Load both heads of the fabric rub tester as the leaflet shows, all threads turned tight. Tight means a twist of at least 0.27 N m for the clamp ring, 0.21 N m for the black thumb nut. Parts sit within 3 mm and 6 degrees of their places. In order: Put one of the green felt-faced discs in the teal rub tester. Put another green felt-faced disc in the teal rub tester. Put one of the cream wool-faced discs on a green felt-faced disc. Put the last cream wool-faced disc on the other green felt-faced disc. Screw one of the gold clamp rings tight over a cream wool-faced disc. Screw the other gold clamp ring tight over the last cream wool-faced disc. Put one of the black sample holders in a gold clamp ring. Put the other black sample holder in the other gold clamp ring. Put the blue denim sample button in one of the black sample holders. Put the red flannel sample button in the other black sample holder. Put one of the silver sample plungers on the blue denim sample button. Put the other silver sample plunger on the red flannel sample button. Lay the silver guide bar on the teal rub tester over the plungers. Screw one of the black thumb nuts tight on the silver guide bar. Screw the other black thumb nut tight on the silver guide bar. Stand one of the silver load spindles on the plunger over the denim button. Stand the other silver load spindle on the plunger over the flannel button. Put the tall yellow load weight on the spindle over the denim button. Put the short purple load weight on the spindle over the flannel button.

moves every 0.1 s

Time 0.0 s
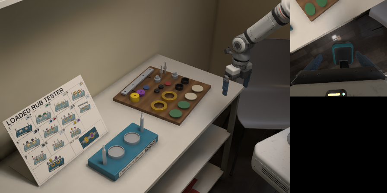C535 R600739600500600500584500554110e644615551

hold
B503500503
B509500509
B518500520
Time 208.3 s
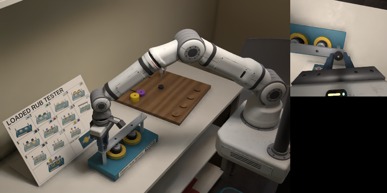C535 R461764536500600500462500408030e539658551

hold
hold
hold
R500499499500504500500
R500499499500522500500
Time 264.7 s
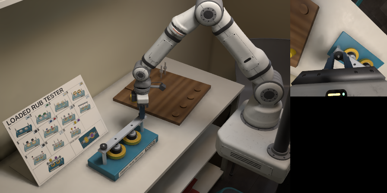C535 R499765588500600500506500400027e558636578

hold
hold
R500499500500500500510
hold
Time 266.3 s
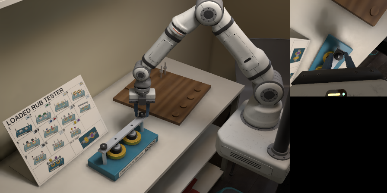C535 R499765588500600500599500513037e558635578

R500500500500445500500
R500500500500445500500
R500499500500445500500
R500500500500444500500
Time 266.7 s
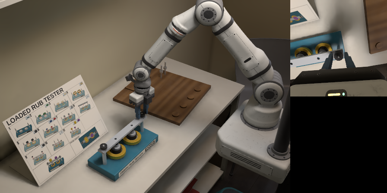C535 R499765588500600500561500579037e558636578

R501500500500444500500
R501500500501445500500
R500500500501445500500
R500500500500445500500
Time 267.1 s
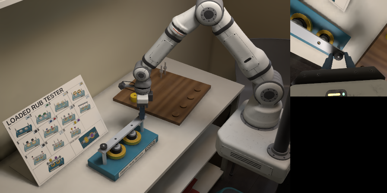C535 R499765588500600500487500599037e558635578

R500500500500445499500
R500499500500445500500
R500499499501445500500
R500500500501445500500
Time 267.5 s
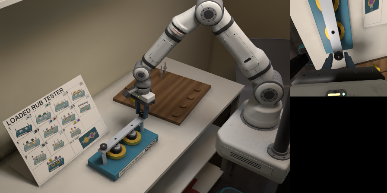C535 R499765587500600500421500561037e558635578

R500500500500445500500
R500500500500445500500
R501500500500445500500
R501500500501444500500
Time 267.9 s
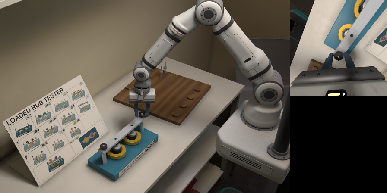C535 R499765587500600500401500487037e558635578

R500500500501444500500
R500499500500445500500
R500499500500457500500
R500500500500477500500
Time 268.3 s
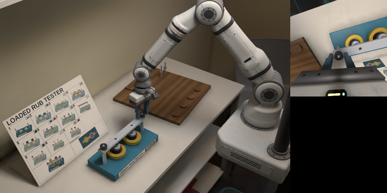C535 R499765588500600500431500428037e558635578

R500500500
hold
R500500500500501500480
R500500500
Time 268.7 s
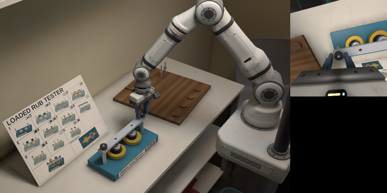C535 R499765588500600500432500427037e558635578

hold
hold
hold
hold
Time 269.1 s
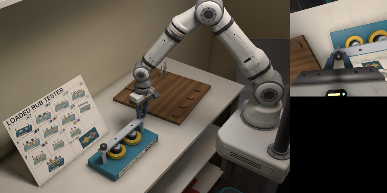C535 R499765588500600500432500427027e558635578

R500500500500511500500
R500500500500532500500
R500500500500548500500
R500500500500553500500
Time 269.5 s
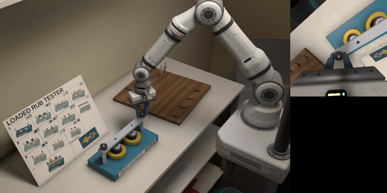C535 R499765588500600500406500466027e558636578

R500500500500554500500
R500500500500554500500
R500500500500554501500
R500500500500554501500
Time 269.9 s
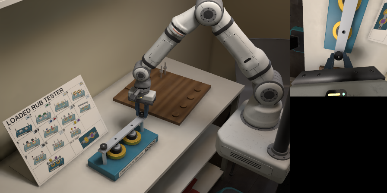C535 R499765588500600500409500541027e558636578

R500500500500554501500
R500500500500554501500
R500500500500554501500
R500500500500554501500
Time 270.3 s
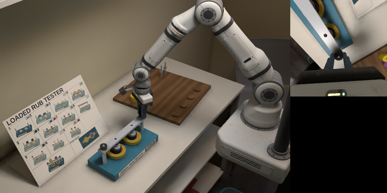C535 R499765588501600500463500593027e558636578

R500500500500554501500
R500500500500554501500
R500500500500549501500
R500499500500540501500
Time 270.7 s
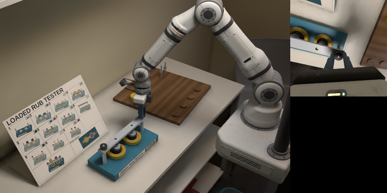C535 R499765587501600500533500595027e558636578

R500499500500533501500
R500499500500530501500
R500499500500530501500
R500499500500531500500
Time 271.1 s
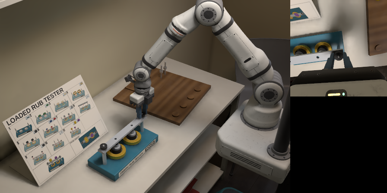C535 R499765588500600500568500574027e558636578

R500500500500525500500
R500500500500514500500
hold
hold
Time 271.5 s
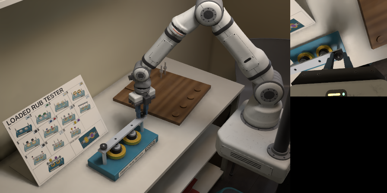C535 R499765588500600500579500561028e558636578

R500500500500513500500
R500500500500523500500
R500500500500519500500
hold
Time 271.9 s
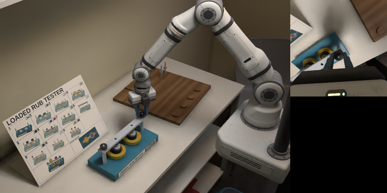C535 R499765588500600500590500543029e558636578

hold
hold
R500500500500512500500
R500500500500522500500
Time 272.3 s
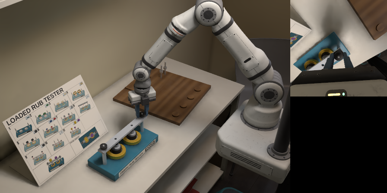C535 R499765588500600500594500533029e558636578

R500500500500518500500
hold
hold
hold
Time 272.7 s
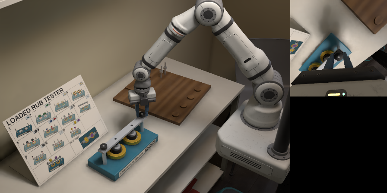C535 R499765588500600500597499523028e558636578

R500499500500512501500
R500499500500522501500
R500500500500518500500
hold
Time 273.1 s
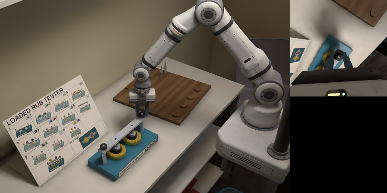C535 R499765588500600501600500504027e558636578

hold
hold
R500500500499501500510
hold
R500500500500501500500
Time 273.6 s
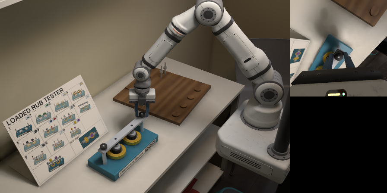C535 R499765588500600500600500503037e558636579

hold
hold
hold
R500491500
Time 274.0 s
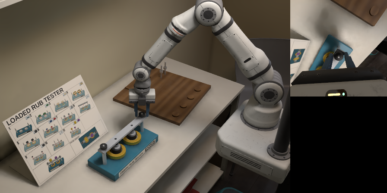C535 R499765588500600500600500502037e558636578

R501482501500500500494
R502475508500496500500
R504476517500491500500
R505485527500486500500
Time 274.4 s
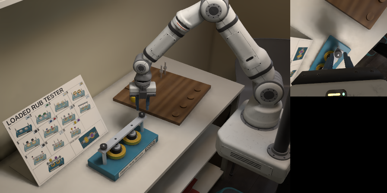C535 R499756591500600500600500508031e563632579

R507496534500483500500
R508503537500481500500
R508504538500481500500
R509503537500481500500
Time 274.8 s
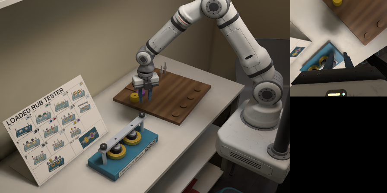C535 R502756605500600500594500533031e565632586

R509502537501480500500
R508502537501480500500
R508502537501481500500
R508503537500481499500
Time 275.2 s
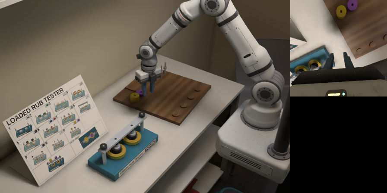C535 R506757621500600500582500558031e566633594

R508503538500480499500
R508503538500480500500
R509503537501481500500
R509503537501481500500
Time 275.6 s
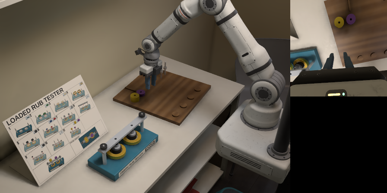C535 R509758636500600500562500578031e566636602

R508503537500481500500
R508502537500480500500
R508503537501480500500
R508503537501481500500
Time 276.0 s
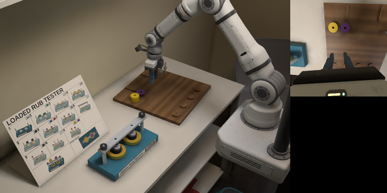C535 R512760652500600500538500593031e567639610

R508503537500481500500
R509503537500481500500
R508502537501480500500
R508503537501480500500
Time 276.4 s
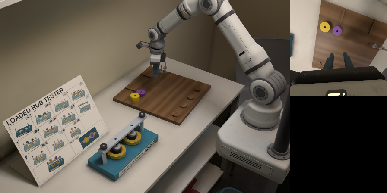C535 R515761667500600500511500599031e568644618

R508503537500481499500
R509503537500481499500
R508503537501481500500
R508503537501481500500
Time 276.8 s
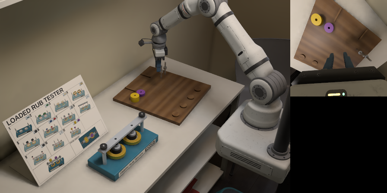C535 R518762682500600500484500599031e569650627

R509503537500481500500
R508503538500480500500
R508502537500481500500
R508503535501481500500
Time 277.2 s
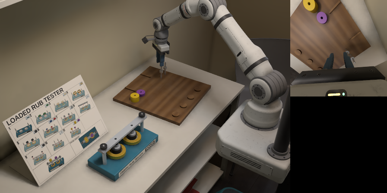C535 R521763698500600499457501590031e570658635

R508505533501483500500
R506511523500488500500
R503515512500494500500
R500512504
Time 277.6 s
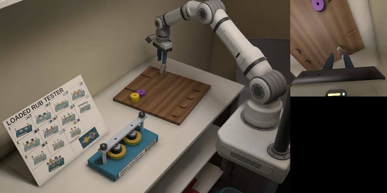C535 R524767708500600499442501581031e571665641

R500505501501499500500
hold
hold
R500499500
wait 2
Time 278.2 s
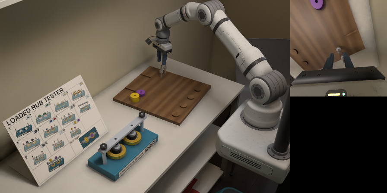C535 R524769708500600500441500581031e571666641

hold
R500512500
R500525500
R500532499
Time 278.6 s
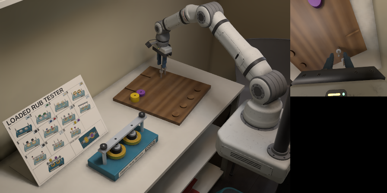C535 R524775708500600500441500581031e570669642

R500530500
R500522499
R500515500
R500507500
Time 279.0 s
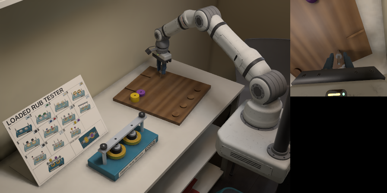C535 R523784708500600500441500581031e569674644

R500503500
hold
R500500500500500500479
hold
hold
